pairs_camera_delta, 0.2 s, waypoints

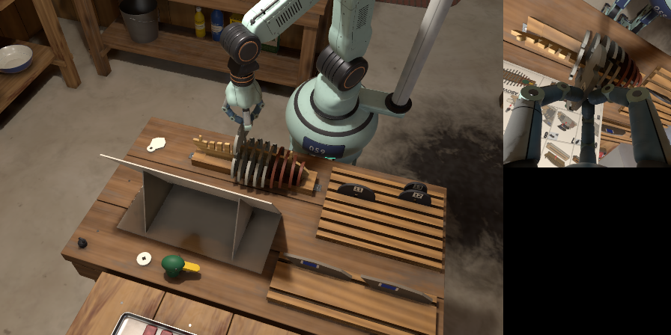R -17 -119 1156, 4 65 76, 93 26 -27, 6, tips 0 -14 133, 8 6 131, -7 6 131. Base. Camera 1882, 2 -63 -77

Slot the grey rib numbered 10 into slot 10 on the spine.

position x=-32 y=+0 z=+25 rotation rx=+0.2 ry=-3.1 rz=-2.7 grip=-6 thumb thumb_x=+0 thumb_y=+9 thumb_z=-7 index index_x=+0 index_y=-8 index_z=-3 middle middle_x=+1 middle_y=-8 middle_z=-3 | base forward=+0 left=+0 turn_left=+0.0
